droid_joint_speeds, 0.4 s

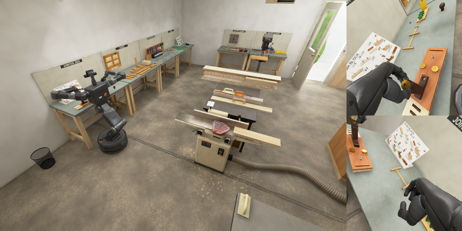R joints 70 105 -62 116 109 -59 -18, 340 -432 1066, 0 1 -100, 88 48 0, 6, tips 18 32 106, 18 62 108, 6 43 74, -10 40 66, -22 39 59. L joints 107 43 -104 131 67 -55 54, 369 55 1022, 0 1 -100, -73 69 1, 19, tips 16 -29 124, 24 -63 125, 6 -63 125, -10 -41 64, -21 -39 58. Torso joints 323. Base. Camera -1992 1374 2289, 37 -72 -59, -89 -45 -1

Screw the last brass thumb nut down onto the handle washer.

[0.00, 0.00, 0.00, 0.00, 0.00, 0.00, 0.00, 0.94, 0.000, 0.000, 0.000, 0.000, 0.000, 0.000, 0.000, 0.000, 0.000, 0.000, 0.000, 0.000, 0.000, 0.000, 0.000, -0.21, 0.05, 0.17, -0.48, 1.38, 0.21, -2.49, 0.96, 0.000, 0.000, 0.000, 0.000, 0.000, 0.000, 0.000, 0.000, 0.000, 0.000, 0.000, -0.011, 0.001, -0.002, -0.006, 0.000, 0.000, 0.000, 0.000]
